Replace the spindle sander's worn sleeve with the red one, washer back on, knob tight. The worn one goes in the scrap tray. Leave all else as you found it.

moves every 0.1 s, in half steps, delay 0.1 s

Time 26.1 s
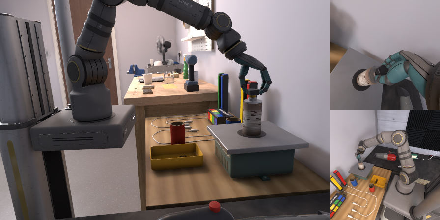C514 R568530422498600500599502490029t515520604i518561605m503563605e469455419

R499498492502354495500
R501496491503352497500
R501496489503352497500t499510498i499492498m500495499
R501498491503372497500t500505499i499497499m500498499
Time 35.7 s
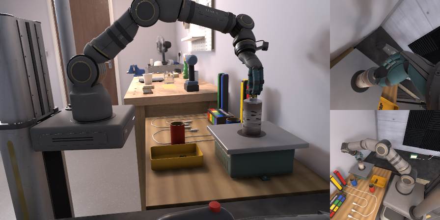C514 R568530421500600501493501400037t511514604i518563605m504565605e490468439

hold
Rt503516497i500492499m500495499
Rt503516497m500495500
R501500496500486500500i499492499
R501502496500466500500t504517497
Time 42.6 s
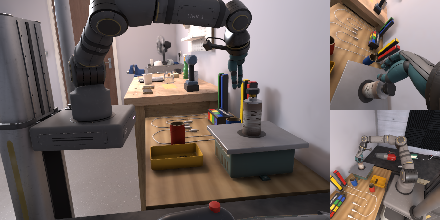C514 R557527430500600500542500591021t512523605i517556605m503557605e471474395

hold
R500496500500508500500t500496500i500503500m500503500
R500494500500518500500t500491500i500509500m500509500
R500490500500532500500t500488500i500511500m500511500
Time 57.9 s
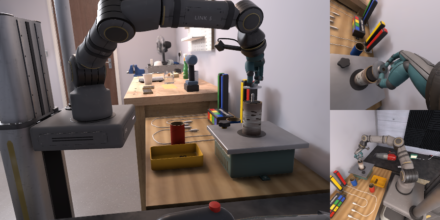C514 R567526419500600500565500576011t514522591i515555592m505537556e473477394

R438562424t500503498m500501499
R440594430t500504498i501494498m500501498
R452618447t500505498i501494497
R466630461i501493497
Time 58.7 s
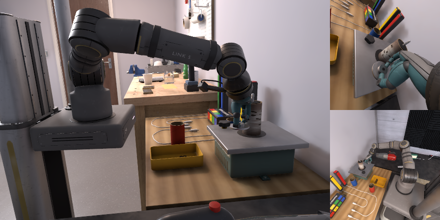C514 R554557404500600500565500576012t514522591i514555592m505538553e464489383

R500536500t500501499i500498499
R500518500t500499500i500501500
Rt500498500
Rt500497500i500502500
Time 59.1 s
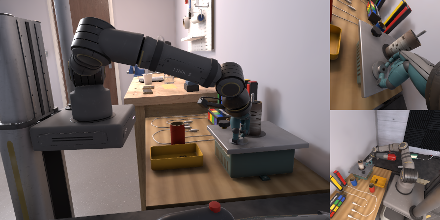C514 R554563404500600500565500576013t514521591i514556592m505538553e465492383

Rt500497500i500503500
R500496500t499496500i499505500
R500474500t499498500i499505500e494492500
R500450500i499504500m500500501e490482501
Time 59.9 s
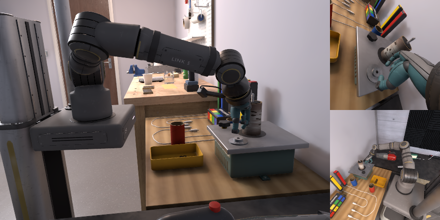C514 R553553404500600500565500576019t514517591i514561592m505536558e463487384

hold
Rm500500502
hold
Rm500500501
Ri500501501m500500501
Rt501496506i500507508m500501510
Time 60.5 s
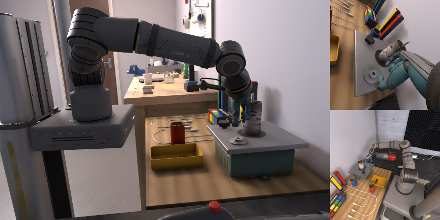C514 R553551404500600500565500576019t514517591i514561592m505536562e463486384

Rt501486512i501517513m499508527
Rt500477512i502522511m498532540
Rt500478507i504517505m499551532
Rt499486501m500539516
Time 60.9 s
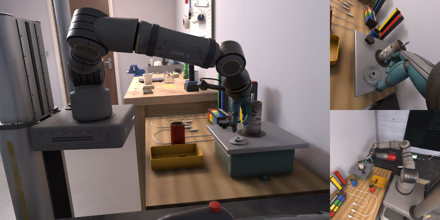C514 R553551404500600500565500576066t514496604i516585605m503563604e463486384

Rt499493499i502504499m500524501
Rm500511499
hold
R502488499t500505501i500495501m500495500
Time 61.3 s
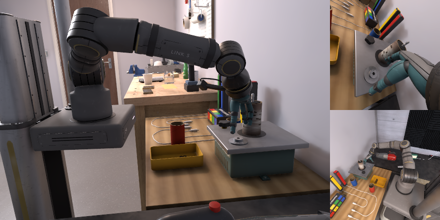C514 R553551404500600500565500576081t513489603i517589604m504589605e463486384

R502468499t500505501i500495501m500495500
R503438503t500508501i500495501
R507410508t499504501i500497500
R515392518t499506501i500497501m500498500
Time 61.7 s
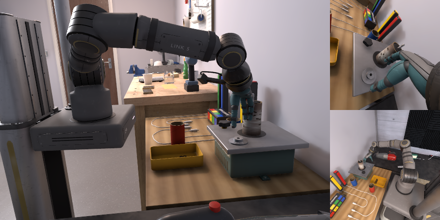C514 R554543404500600500565500576074t513497605i517582606m504584605e462483385

R523386530t500502500i500499500
R535400545t500501500m500499500
R543430559t500507501i500495500m500498500
R551472569t500499500i500500499e550500529
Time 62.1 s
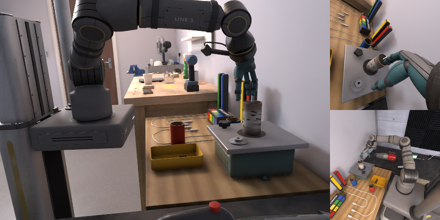C514 R559527410500600500565500576068t513500605i517580606m504582605e466477390

R555514574t500501500i501500500m500499500
R550548565t500505500i500498501m500497500
R536570545t500501499i500495500m500495500
R519578525t500505499i500490499m500490500
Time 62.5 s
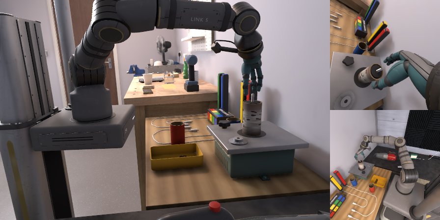C514 R567532421499600500565500576061t513504605i518577606m504579605e475480394

R508574510t500507499i500492499m500488500
R501558504t500501500i500502500m500499500
Rt500508500i500497500m500498500
R500516500t500514499i500492500m500497499
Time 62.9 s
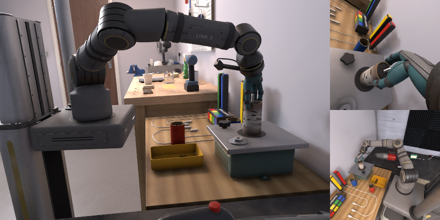C514 R568542422500600500565500576053t513507605i518572606m504572605e476483393

Rt501517498i500489499m500494499
hold
Rt501517498i500489499m500493499
R503498501
R501478502
R501452502500498500500
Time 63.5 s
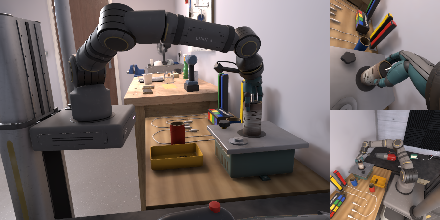C514 R568542422499600500565500576047t513509605i518569605m504569605e476483393

R501424502
R502406499500496500500
R502398499500494500500
R501392502
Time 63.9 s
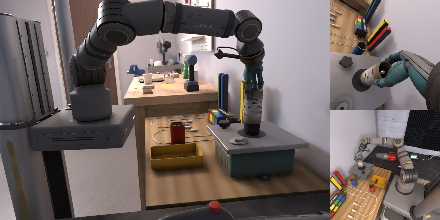C514 R568528422500600500563500577047t513509605i518568605m504569605e476479396

R501388502502494499500e507478521
R496386501502494499500e508480523
R486400503500492500500
R470424504500492500500
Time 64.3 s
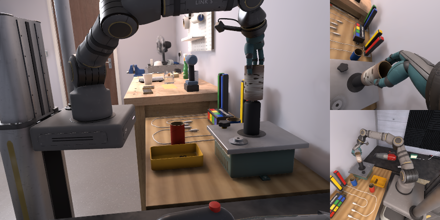C514 R567511422500600500561500580047t513509605i518569605m504569605e477475399

R446464508
R424502511500494500500
R406542515500494500500
R396568519501494502500
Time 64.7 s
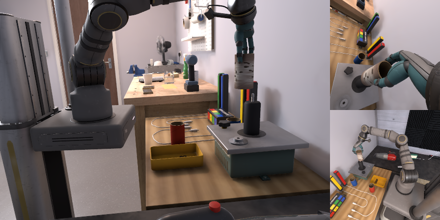C514 R557508424500600500558500582047t513509605i518569605m504569605e467470396

R395588519501494502500e406494460
R396596519501494502500
R400602517501492502500
R402604517501492502500
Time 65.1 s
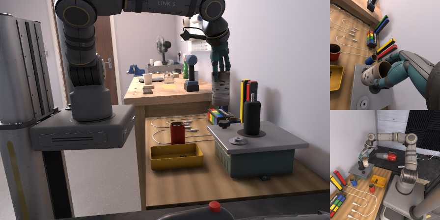C514 R540523427500600500555500584047t513509605i518569605m504569605e451469391

R405606518501492502500
R407608517500494500500
R410608516500494500500
R414604515
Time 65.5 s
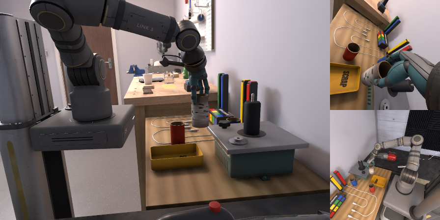C514 R523543430500600500551500586047t513509605i518569605m504569605e441471387

R424592513501494502500
R441574512
R463546509
R482524504
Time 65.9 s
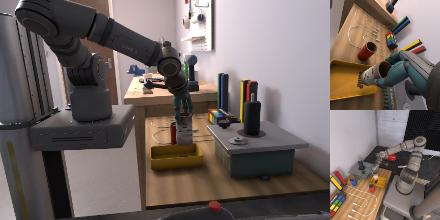C514 R514554432500600500550500587047t513509605i518569605m504569605e437473386

hold
hold
hold
hold
R504518501
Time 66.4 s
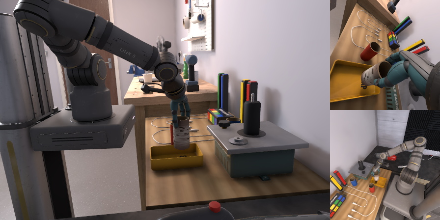C514 R513555432500600500550500587047t513509605i518569605m504569605e436474386

R506538500
R506556500
R504562501
R503554501
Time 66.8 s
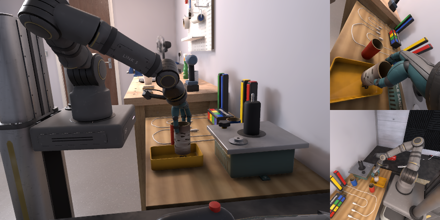C514 R514562432499600500550500587047t513509605i518569605m504569605e441476384

R500542500t500513498i499493499m500496499
R500524500t500505500i500498500m500499500
R500514500t500499500i500501500m500501500
Rt500498500i500501500m500501500
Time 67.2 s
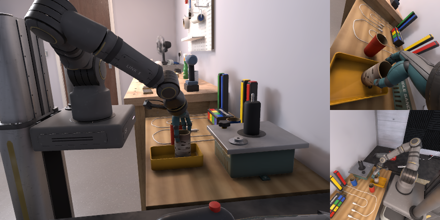C514 R514568432500600500550500587049t513509605i518570605m504570605e443478383

Rt500498500i500501500m500502500
Rt500498500i500502500m500502500
Rt500496500i500504500m500504500
Rt500497500m500503500
hold
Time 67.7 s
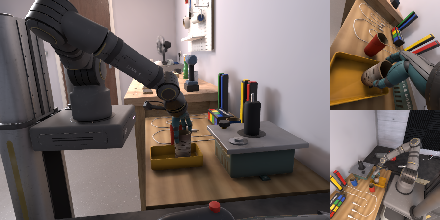C514 R514568432499600500550500587056t513505605i518573605m504574605e443478383

R500488500500498500500t500496500i500505500m500504500
R500466500500494500500t500495500i500506500m500505500
R501448508500490500500
R500440523500484500500
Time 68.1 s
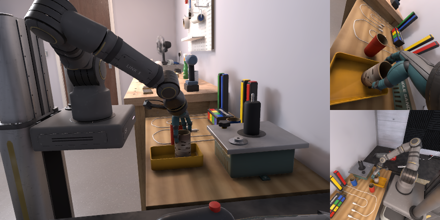C514 R514565432500600500548500588066t513500605i518579605m504578605e442477384

R498448549500480500500m500501500
R495462578500476500500
R493480602500476500500
R491496615502476499500
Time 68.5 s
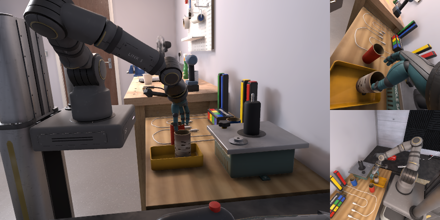C514 R513557441500600500538500593068t513499605i518580605m504579605e445474386

R489506610502480499500
R490512594502482499500
R493510566
R496506537
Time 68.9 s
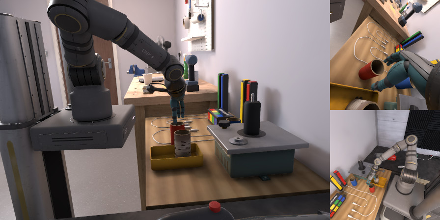C514 R512558458500600500527500596068t513499605i518580605m504580605e456472390

R499502515
hold
hold
hold
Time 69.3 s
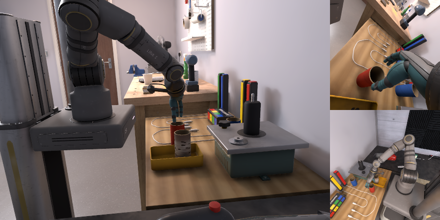C514 R512559461500600500526500597068t513499605i518580605m504580605e458471390

R502526499t500505500i500495500m500494500
R501550497t500511500i500489500m500489500
R499560498t500512500i500488500m500488500
R499550498t500502500i500499500m500499500
R500532500t500507500i499497500m500499500
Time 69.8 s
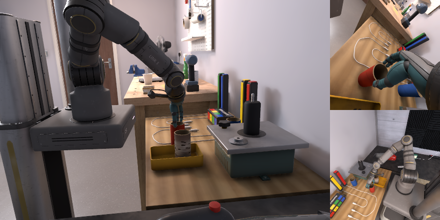C514 R512566461500600501526499597050t513507605i518570605m503570605e462474390

Rt500514499i499493500m500497500
Rt501516498i499490499m500495499
Rt501517498i500489499m500493499
Ri500488499m500492499
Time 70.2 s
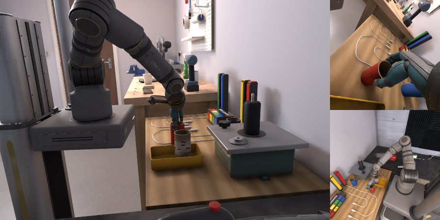C514 R512569461500600500526500597047t513510605i518570605m503569605e464475390

hold
R501492497
R501478497500502500500m500494499
R509452495500506500500
R519422487500510500500e454478497
R536400477500514500500
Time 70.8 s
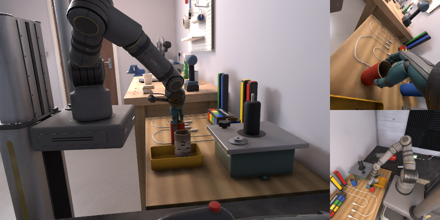C514 R512564461500600500527500596047t513510605i518569605m503569605e460472391

R552386465500516500500
R565382456501518502500
R575384449501518502500
R582388444500518500500
